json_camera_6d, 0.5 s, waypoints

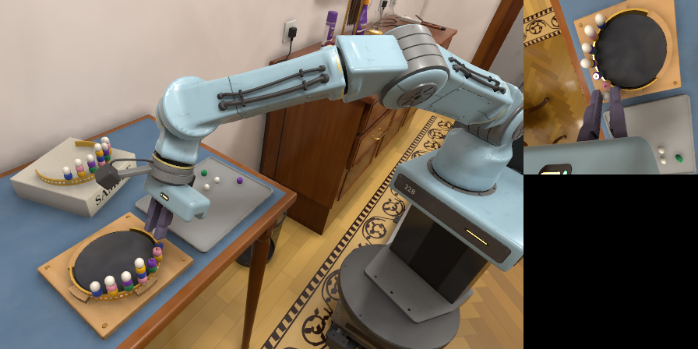R -173 82 535, -35 89 28, -77 -45 46, 12. Camera 1289, 10 -78 -61
{"arm": {"position": [-0.173, 0.082, 0.535], "rotation": [-0.537, 0.055, -0.842, -0.765, -0.451, 0.459], "gripper": 0.012}}

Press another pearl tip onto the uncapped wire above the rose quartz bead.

{"arm": {"position": [-0.174, 0.090, 0.535], "rotation": [-0.535, 0.055, -0.843, -0.765, -0.454, 0.456], "gripper": 0.007}}
